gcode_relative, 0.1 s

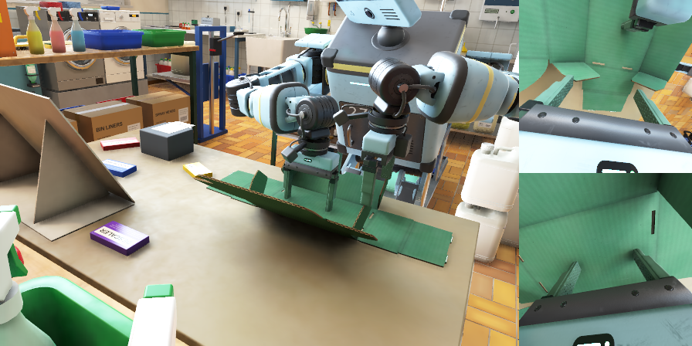R 545 -31 15, 0 0 -100, 2 -100 0, 96. L 579 128 110, -11 0 -99, -99 3 11, 110. Base. Camera 1285 276 415, -79 -47 -39, -53 85 5

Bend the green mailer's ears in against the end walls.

T1 G91 G1 X0.0 Y0.0 Z0.0 A0.0 B0.0 C0.0 S96.2
T2 G91 G1 X-9.8 Y0.6 Z-0.3 A-0.1 B1.9 C0.0 S110.0
